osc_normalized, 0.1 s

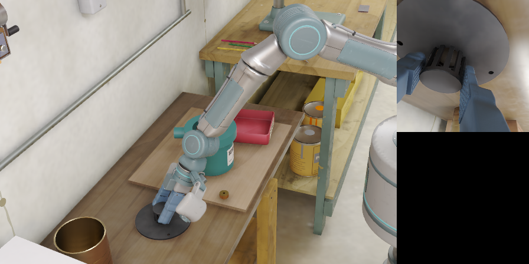R 613 446 30, 32 37 -87, -76 65 0, 51. Base. Camera -58 1294 1017, 45 -70 -55, -86 -50 -6

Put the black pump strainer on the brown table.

[0.000, 0.000, 0.000, 0.000, 0.000, 0.000, -0.43, 0.000, 0.000, 0.000]
